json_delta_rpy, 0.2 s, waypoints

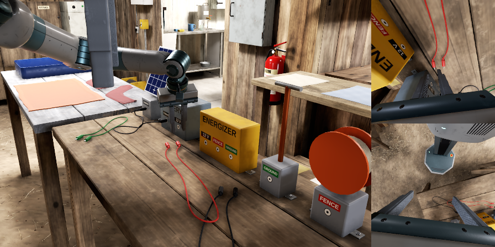R 357 -67 417, 0 0 -100, 0 100 0, 128. L 533 568 75, 5 35 -94, -99 -10 -9, 28. Base. Camera 398 -544 505, 14 93 -35, 99 -15 0

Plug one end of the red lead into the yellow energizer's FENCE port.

{"right": {"position": {"x": -0.5, "y": 0.6, "z": 0.2}, "rotation": {"roll": -0.1, "pitch": -0.1, "yaw": 0.0}}, "left": {"position": {"x": 0.8, "y": -2.3, "z": -3.2}, "rotation": {"roll": 0.1, "pitch": -0.1, "yaw": 0.6}}}
